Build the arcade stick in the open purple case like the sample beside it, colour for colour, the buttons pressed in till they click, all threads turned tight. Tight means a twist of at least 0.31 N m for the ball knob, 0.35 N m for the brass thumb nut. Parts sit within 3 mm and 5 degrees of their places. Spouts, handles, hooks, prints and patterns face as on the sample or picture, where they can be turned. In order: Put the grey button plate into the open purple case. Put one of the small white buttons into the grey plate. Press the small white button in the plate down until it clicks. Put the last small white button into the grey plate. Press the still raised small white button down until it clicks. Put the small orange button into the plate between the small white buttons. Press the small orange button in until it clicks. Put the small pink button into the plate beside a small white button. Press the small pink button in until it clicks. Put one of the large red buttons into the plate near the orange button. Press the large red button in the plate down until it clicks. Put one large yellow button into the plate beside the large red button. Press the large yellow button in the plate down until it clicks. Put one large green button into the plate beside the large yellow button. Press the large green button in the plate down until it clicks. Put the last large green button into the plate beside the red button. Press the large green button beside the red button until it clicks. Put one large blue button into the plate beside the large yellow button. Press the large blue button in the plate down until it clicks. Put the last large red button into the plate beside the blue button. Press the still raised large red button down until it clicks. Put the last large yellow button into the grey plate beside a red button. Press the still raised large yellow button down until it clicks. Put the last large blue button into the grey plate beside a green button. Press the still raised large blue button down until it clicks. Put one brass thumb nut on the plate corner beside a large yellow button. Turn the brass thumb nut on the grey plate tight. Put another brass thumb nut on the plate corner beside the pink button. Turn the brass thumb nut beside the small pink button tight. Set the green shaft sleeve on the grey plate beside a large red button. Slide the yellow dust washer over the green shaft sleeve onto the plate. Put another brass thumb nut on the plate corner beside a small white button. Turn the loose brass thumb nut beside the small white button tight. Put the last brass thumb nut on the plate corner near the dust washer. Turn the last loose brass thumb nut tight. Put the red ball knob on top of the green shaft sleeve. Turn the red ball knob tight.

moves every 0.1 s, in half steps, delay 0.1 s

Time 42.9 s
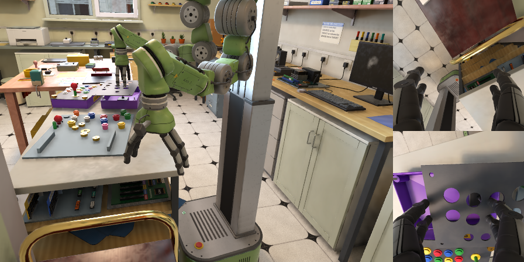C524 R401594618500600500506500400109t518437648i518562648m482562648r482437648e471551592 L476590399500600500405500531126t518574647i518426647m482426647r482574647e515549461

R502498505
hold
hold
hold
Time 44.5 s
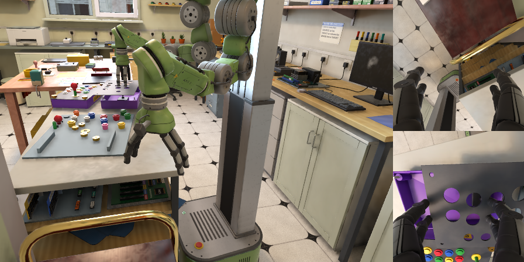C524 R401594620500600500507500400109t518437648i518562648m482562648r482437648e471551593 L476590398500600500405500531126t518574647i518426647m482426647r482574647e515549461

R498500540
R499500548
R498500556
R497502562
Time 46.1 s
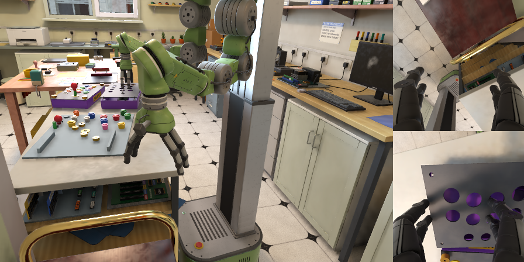C524 R398606647500600500508500400109t518437648i518562648m482562648r482437648e462554606 L476590399500600500405500531126t518574647i518426647m482426647r482574647e515549461

hold
R503496499
R503498499498502499500
R503500499
R503500499
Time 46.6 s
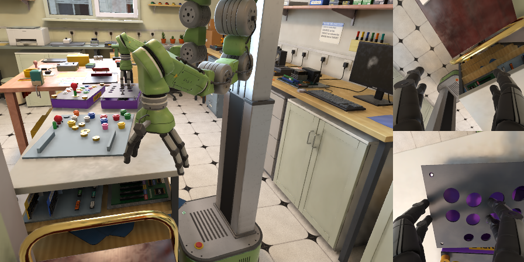C524 R398606647500600500507500400109t518437648i518562648m482562648r482437648e462554606 L476590399500600500405500531126t518574647i518426647m482426647r482574647e515549461

R503502499
R503504499
R503504499
R503502499
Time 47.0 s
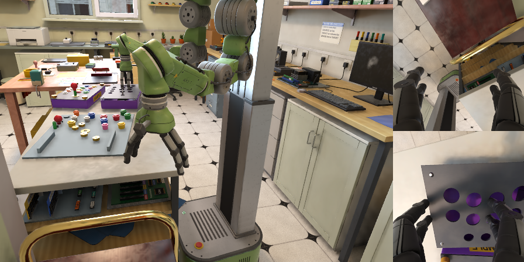C524 R398607647500600500507500400109t518437648i518562648m482562648r482437648e462554606 L476590399500600500405500531126t518574647i518426647m482426647r482574647e515549461

R503502499
R503502499
hold
hold
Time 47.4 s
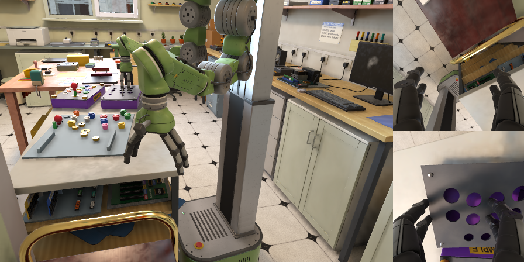C524 R398609647500600500507500400109t518437648i518562648m482562648r482437648e462555606 L476590399500600500405500531126t518574647i518426647m482426647r482574647e515549461

hold
R503498499t500542498i500439492m500439492r500562492
R503502499500500500500t500539499i500443494m500442494r500558494
R503502499t500513501i500480502m500480502r500520502
R503502499t500499500i500501500m500501500r500499500
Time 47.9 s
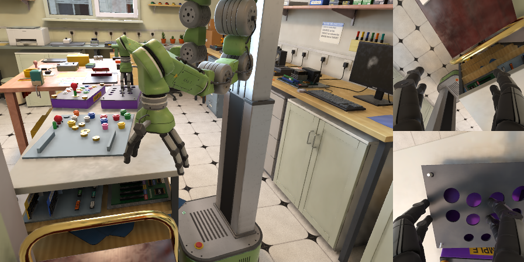C524 R398609647500600501508501400108t518438648i518562648m482562648r482438648e462555605 L476590399500600500405500531126t518574647i518426647m482426647r482574647e515549461

R503500499497500501500t500498500i500502500m500502500r500498500
R503500499t500498500i500502500m500502500r500498500
Rt500498500i500502500m500502500r500498500
Rt500495500i500505500m500505500r500496500
Rt500495500r500494500
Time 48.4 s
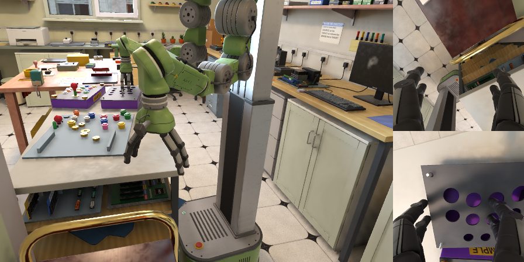C524 R398610647500600500507500400116t518433647i518565648m482565648r482433648e462556606 L476590399500600500405500531126t518574647i518426647m482426647r482574647e515549461

Ri500504499m500504499r500496499
R503496499t500499499i500502499r500499499
R502484494500498500500
R499472487500494500500t500503499i500499499m500499499r500501499
R493462465500486500500t500509500i500493500m500493500r500506500
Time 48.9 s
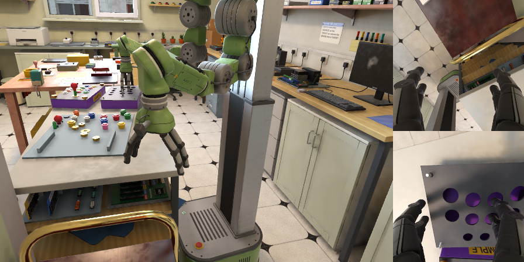C524 R398609647500600500508500400125t518429647i518570647m482570647r482430647e463555605 L476590399500600500405500531126t518574647i518426647m482426647r482574647e515549461

R490462441500476500500t500513500i500489500m500489500r500511500
R485460413500466500500t500511500i500489500m500489500r500512500
R481460396500460500500t500507500i500489500m500489500r500511500
R480462385500456500500t500504500i500489500m500489500r500511500
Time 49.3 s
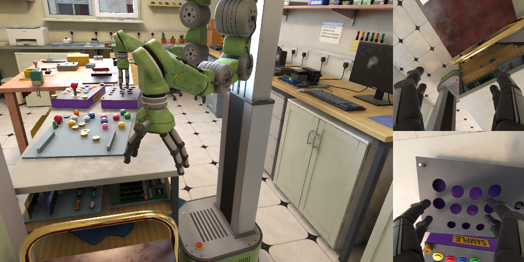C524 R395600633499600501527501404100t518442647i518559647m482559647r482441647e464552598 L476590399500600500405500531126t518574647i518426647m482426647r482574647e515549461

R479472382498452499500t500504500i500489500m500489500r500511500
R478488379498452499500t500505500i500489500m500489500r500511500
R478504379498452499500t500507500i500489500m500489500r500511500
R476514379498452499500t500508500i500489500m500489500r500511500
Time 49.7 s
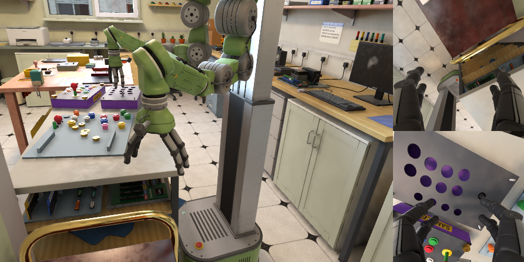C524 R391595611500600501554501416085t518447647i518547647m482547647r482452647e464550592 L476590398500600500405500531126t518574647i518426647m482426647r482574647e515549461

R476518379498452499500t500509500i500489500m500488500r500512500
R476520379498450499500t500509500i500488500m500488500r500512500
R478522379497450501500t500509500i500488500m500488500r500512500
R478518379499452502500t500510500i500487500m500487500r500512500
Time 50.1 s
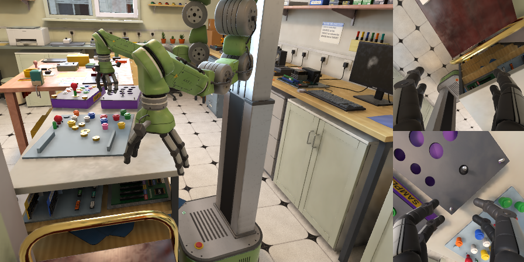C524 R386599586501600501580500439062t518457647i518535647m482534647r482465647e461551583 L476590398500600500405500531126t518574647i518426647m482426647r482574647e515549461

R478518379499452502500t500512500i500487500m500487500r500513500
R478518379497452501500t500512500i500494500m500494500r500506500e470492454
R479520382497454501500t500512500i500494500m500495500r500506500
R480518394497458501500t500509500i500498500r500502500
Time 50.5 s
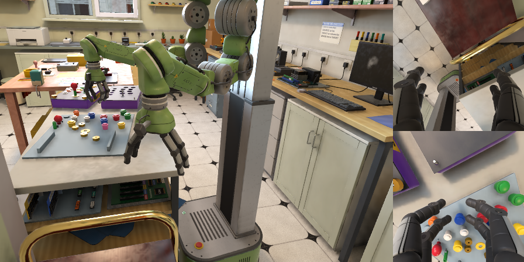C524 R381603561500600501595500470035t518470647i518521647m482521647r482479647e456551574 L476590398500600500405500531126t518574647i518426647m482426647r482574647e515549461

R482516410499462502500t500511496i500480493m500481493r500520493
R486514431497472501500t500502500i500499500m500499500r500502500
R491512450497480501500t500505499i500493498m500493498r500507498
R496510474497488501500t500500502i500508503m500508503r500492503 L503498503
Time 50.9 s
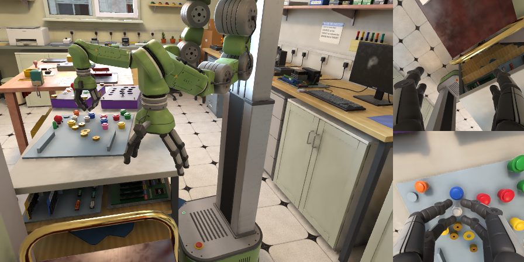C524 R377607541500600501600500497011t518482645i518510644m482510644r482490644e450549566 L476590398500600500405500531126t518574647i518426647m482426647r482574647e515549461

R498506490
Ri500506501
R501500503
Rr500499500
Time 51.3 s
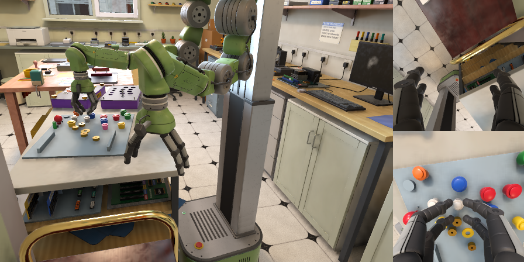C524 R377609537500600500600500502018t518482647i518517647m482517647r482483647e449549564 L476590398500600500405500531126t518574647i518426647m482426647r482574647e515549462

hold
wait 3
R500498504
hold
hold
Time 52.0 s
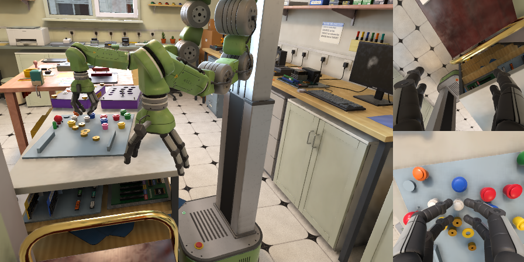C524 R377609537500600500600500502020t518482647i518518646m482518647r482482647e449549564 L476590398500600500405500531126t518574647i518426647m482426647r482574647e515549462

hold
R501508503500502500500
R501516503500504500500
R501526503500504500500
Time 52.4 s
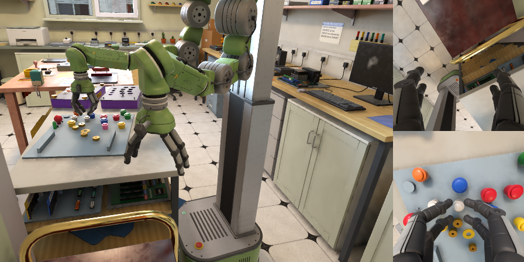C524 R376610538500600500600500501020t518482647i518518646m482518647r482482647e449550564 L476590398500600500405500531126t518574647i518426647m482426647r482574647e515549462

R502530501500504500500
R502528501
R502520501t500503500i500498500m500497500r500503500
R501514503t500505500i500495500m500494500r500505500
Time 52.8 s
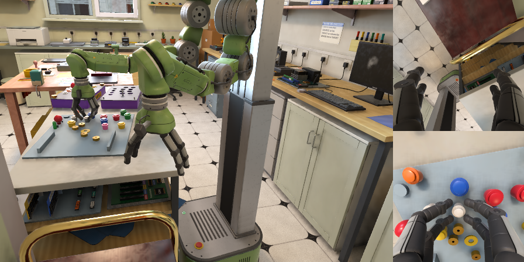C524 R376616537500600500600500499020t518482647i518518646m482518647r482482647e449552564 L476590398500600500405500531126t518574647i518426647m482426647r482574647e515549462

R503508503t500505500r500505500
Rt500505500i500495500m500494500r500505500
R502500501t500505500i500495500m500494500r500505500
Rt500505500i500495500m500494500r500505500
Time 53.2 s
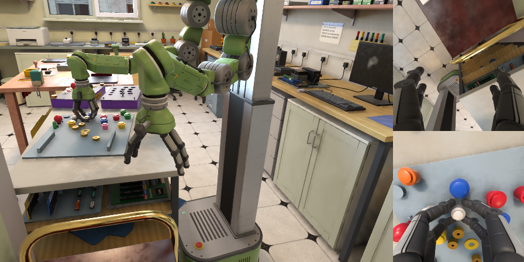C524 R376617538500600500600500499009t518488647i518513646m482511647r482488647e449553564 L476590398500600500405500531126t518574647i518426647m482426647r482574647e515549462

Rt500505500i500495500m500494500r500506500
Rt500505500i500495500r500506500
Ri500495500
R503496503t500503499i500497499m500495498r500504498
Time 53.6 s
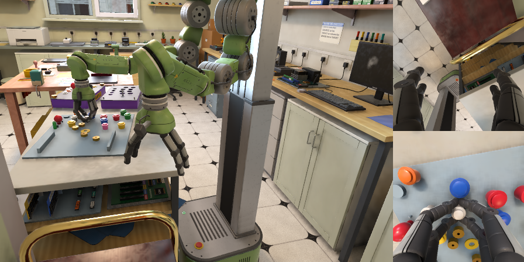C524 R376618537500600500600500499000t518494647i518508647m482507648r482493647e449553564 L476590398500600500405500531126t518574647i518426647m482426647r482574647e515549462

R503482503t500507497i500491496m500489495r500510495
R501468507500502500500t500510495i500487494m500485493r500514493
R504454526500508500500t500510495i500486493m500484492r500515493
R506452553500516500500
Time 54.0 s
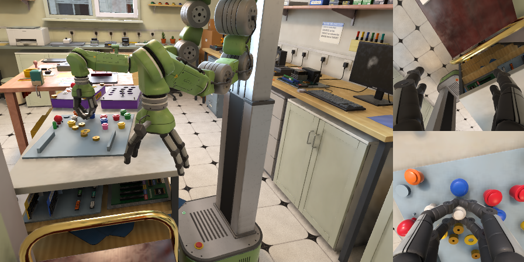C524 R377612539500600500600500497000t519495646i518507647m482506647r482494647e450551565 L476590398500600500405500531126t518574647i518426647m482426647r482574647e515549462

R509456585500526500500
R511468611500534500500
R513476627500540500500
R514478630501540498500
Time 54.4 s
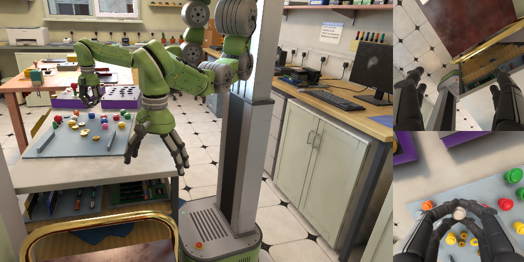C524 R378605556499600500598501478000t519495646i518507646m482505647r482494647e453551571 L476590398500600500405500531126t518574647i518426647m482426647r482574647e515549461

R514480630501540498500e513490547 Le498502499
R512482629501542498500
R514490630501542498500
R513496627503540499500
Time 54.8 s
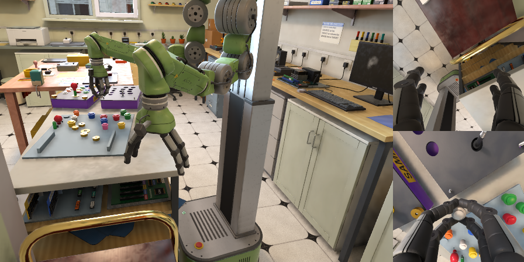C524 R380602583500600499587500451000t519495646i518506646m482505647r482494647e457550582 L476590398500600500405500531126t518574647i518426647m482426647r482574647e515549461

R511502616502536501500
R511508601502532501500
R511514576503524499500
R507514555503516499500
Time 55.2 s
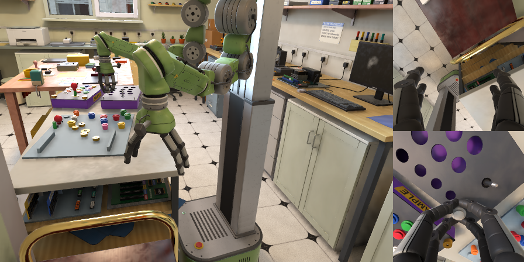C524 R382603605500600500572500431000t519495646i518506646m482505647r482494647e457551590 L476590399500600500405500531126t518574647i518426647m482426647r482574647e515549461

R503512529500510500500
R502508510
R502502501502500501500
hold
